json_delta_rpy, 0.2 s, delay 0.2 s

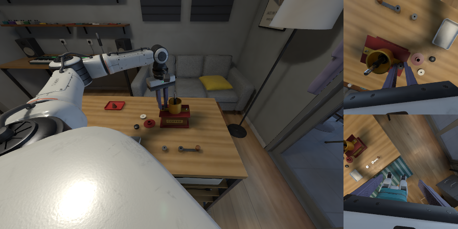R 370 -40 435, 0 0 -100, 0 -100 0, 128. L 433 462 121, 0 0 -100, -97 23 0, 24. Base. Head 47 42. Camera 127 61 506, 51 54 -67, 73 -68 0

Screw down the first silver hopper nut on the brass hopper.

{"left": {"position": {"x": 0.1, "y": 0.0, "z": -0.3}, "rotation": {"roll": 0.0, "pitch": 0.0, "yaw": -25.5}, "grip": 0.00}}
